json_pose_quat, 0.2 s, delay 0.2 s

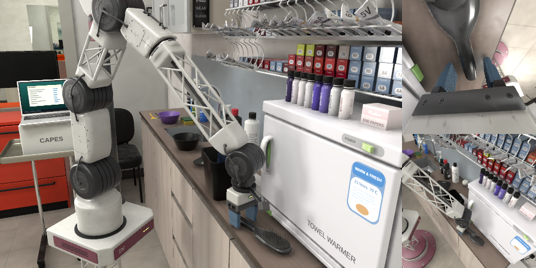R 673 -39 19, 0 1 -100, -44 -90 -1, 56. Camera 971 -869 554, -45 84 -29, 88 47 0
{"arm": {"position": [0.673, -0.039, 0.019], "rotation": [0.005, -0.974, 0.227, 0.002], "gripper": 0.056}}

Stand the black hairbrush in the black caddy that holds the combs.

{"arm": {"position": [0.672, -0.038, 0.016], "rotation": [0.001, -0.974, 0.226, -0.002], "gripper": 0.016}}
